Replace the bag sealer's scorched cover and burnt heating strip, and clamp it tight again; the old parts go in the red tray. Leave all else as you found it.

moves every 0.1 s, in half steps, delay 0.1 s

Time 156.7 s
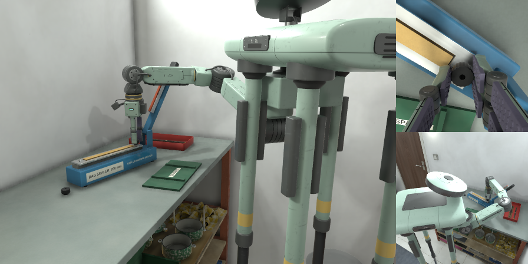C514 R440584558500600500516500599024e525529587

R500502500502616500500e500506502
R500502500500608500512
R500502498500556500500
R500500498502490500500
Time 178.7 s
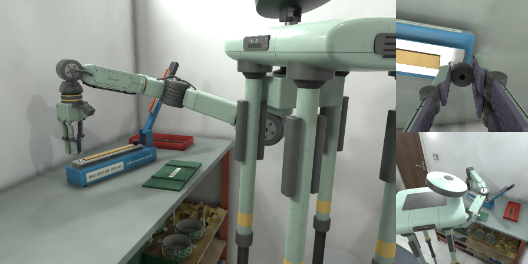C514 R402577504500600500460499408024e480538545

R503528513
R500520506
R500506502
hold
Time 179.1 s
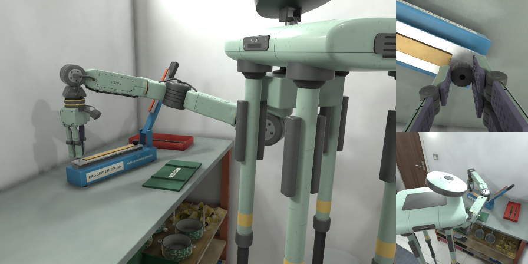C514 R403582507500600499475499403024e481540548

hold
R500502500
R502506500
R502510500
R500512500
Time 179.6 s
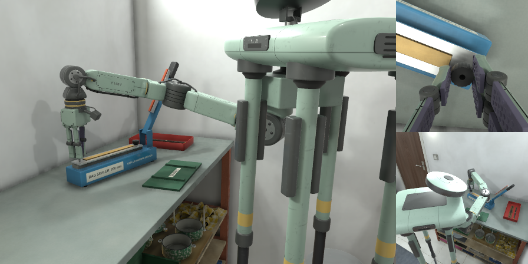C514 R403582507500600500475500403024e481540549

R500510500
R500510500502498499500
R500510500
R500500500500500500500
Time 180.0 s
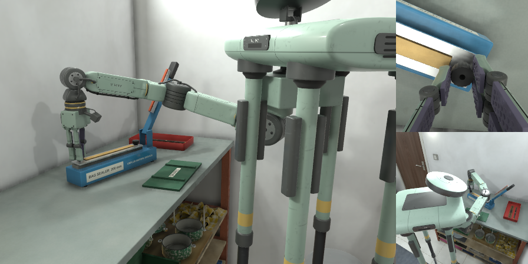C514 R403584507500600500476500403024e481541549

hold
hold
hold
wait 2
R500500500500516500500
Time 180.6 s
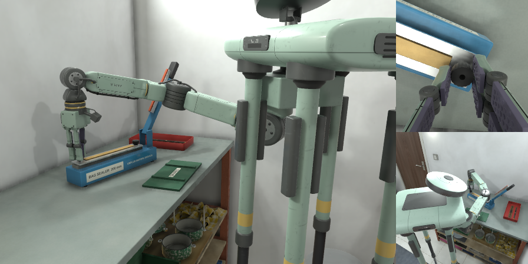C514 R403584507500600500476500403024e481541549

R500500500500536500500
R500502500500568500500
R500502500500596500500
R500502500500608500500
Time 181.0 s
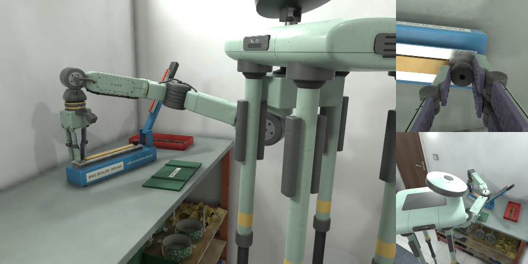C514 R403584507500600500442500419024e481541549

R500502500500612500500
R500502500500612500500
R500502500500612500500
R500502500500610500500
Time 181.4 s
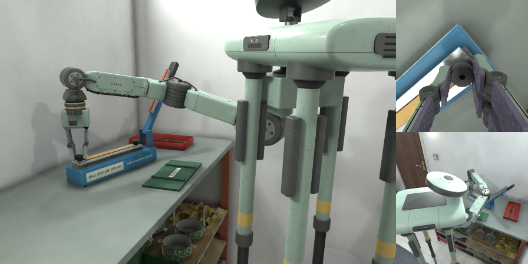C514 R403584507500600500401500489024e481539549

R500502500500612500500
R500502500500612500500
R500502500500610500500
R500502500500612500500
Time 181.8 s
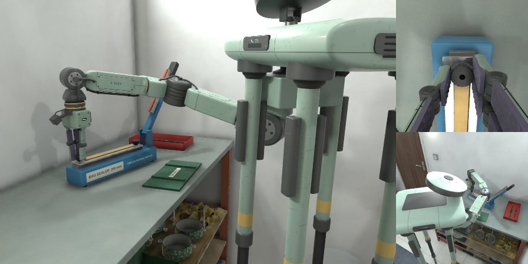C514 R403584507500600500432500573024e482537548

R500502500500612500500
R500502500500610500500
R500502500500612500500
R500502500500612500500
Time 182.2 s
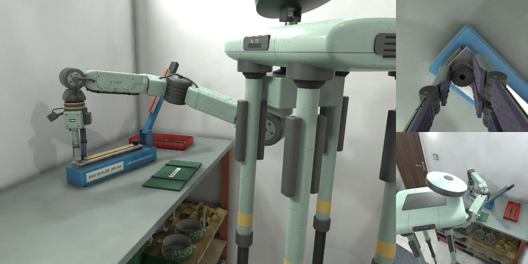C514 R403584507500600500499500600024e482535548

R500502500500612500500
R500502500500610500500
R500502500500602500512
R500502500500552500500
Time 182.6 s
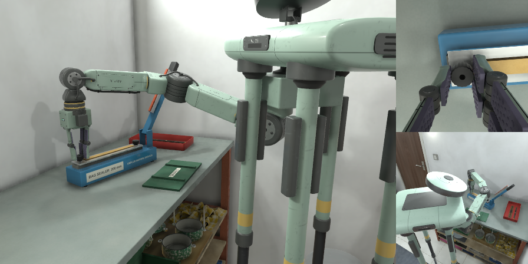C514 R403584507500600500573500569024e482533547

R500500500500490500500
R500496500500434502500
R500498500500398502500
R502500500500384500500
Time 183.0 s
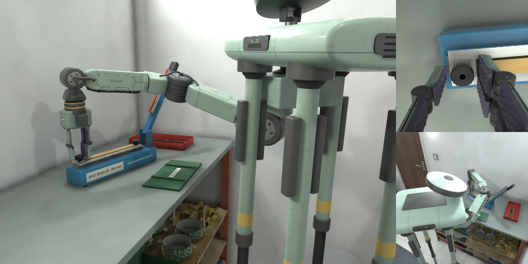C514 R403584507500600500558500582036e483533548

R500500500500384500500
R500500500500382500500
R500500500500384500500
R500502500500382500500
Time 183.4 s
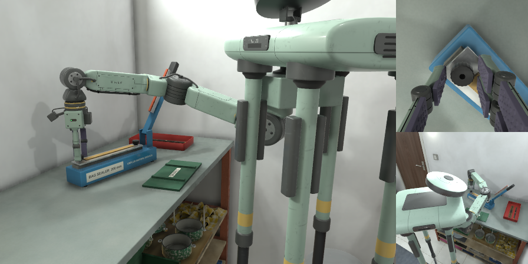C514 R403584507500600500474500597036e482535548

R500500500500382500500
R500500500500380500500
R500500500500380500500
R500500500500382500500
